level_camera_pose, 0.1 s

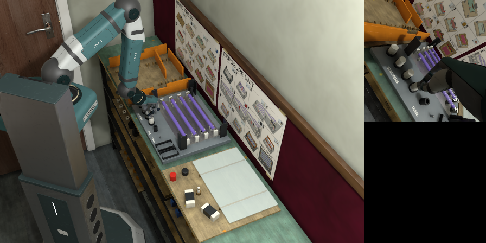R -139 1329 1465, 5 100 -7, 76 0 65, 0, tips 15 40 125, 17 52 126, 6 43 74. Base. Camera 2225, 0 68 73, 100 0 0
R465832616505600493576500565000t500500500i500500500m500500500 B500500500

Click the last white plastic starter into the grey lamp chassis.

R465834616505600493576501565000t501505498i501494498m500500498
